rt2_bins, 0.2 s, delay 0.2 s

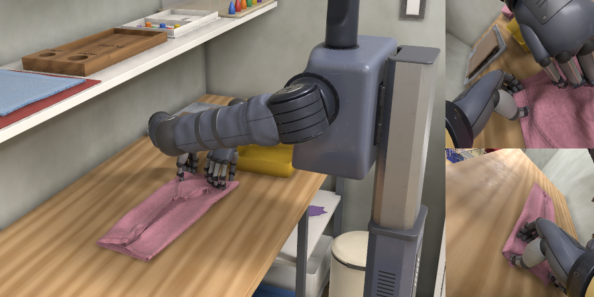R 410 -148 17, 1 3 -100, 4 100 3, 43, tips 15 16 124, 21 74 125, 4 75 125, -12 74 122, -28 77 109. L 546 -152 17, 0 1 -100, 4 100 1, 43, tips 15 -16 124, 21 -74 126, 4 -74 125, -13 -73 122, -28 -77 109. Base. Camera -293 1288 798, 41 -83 -39, -90 -44 -2

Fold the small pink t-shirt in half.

0 128 130 128 128 128 128 175 129 129 128 128 125 128 128 125 128 128 125 128 128 125 128 128 130 127 128 128 128 184 128 126 128 128 132 128 128 131 128 128 131 128 128 131 128 128 128 128
